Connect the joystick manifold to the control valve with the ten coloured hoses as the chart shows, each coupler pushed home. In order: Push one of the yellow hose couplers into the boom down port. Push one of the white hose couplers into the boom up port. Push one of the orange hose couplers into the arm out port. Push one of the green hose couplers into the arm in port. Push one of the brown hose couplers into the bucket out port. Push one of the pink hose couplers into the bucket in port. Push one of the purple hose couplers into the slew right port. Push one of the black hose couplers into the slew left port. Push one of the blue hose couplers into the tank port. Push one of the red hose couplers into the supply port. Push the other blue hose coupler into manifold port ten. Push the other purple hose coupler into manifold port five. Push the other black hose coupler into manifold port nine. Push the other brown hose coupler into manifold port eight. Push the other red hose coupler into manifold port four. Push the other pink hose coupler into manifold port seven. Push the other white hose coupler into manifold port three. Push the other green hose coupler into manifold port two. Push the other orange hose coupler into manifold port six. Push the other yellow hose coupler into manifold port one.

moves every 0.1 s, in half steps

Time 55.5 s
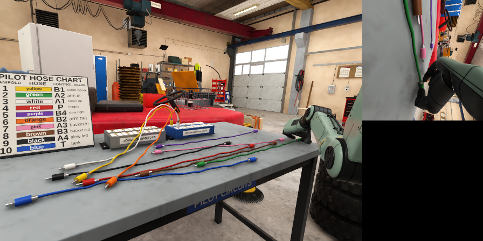C510 R651562477565562545446497584011t522535629i523577631m508553589r487548580e601540350

R500512500
R499506498
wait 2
Rt501500500i500498500
Rt501504500i501495500
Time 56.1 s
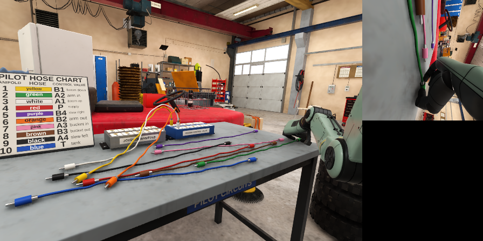C510 R651563477565562545446497584010t521535628i523577631m508553589r487548580e601540350

R500502500
Ri501495500
Rt500502500i500495500
Ri500495500
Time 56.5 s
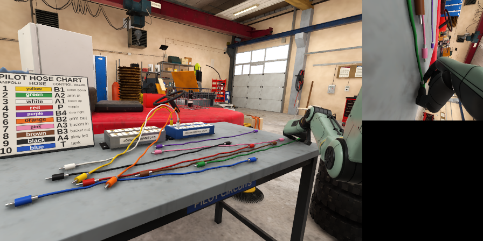C510 R651563477565562545446496584004t522539629i524572631m508553589r487548580e601540350

Rt500497500i500499500
Rt501505497i501493496m500500499r500500499
R500504500t502515492i503486491m500500496r500500496
Rt503521489i504481488
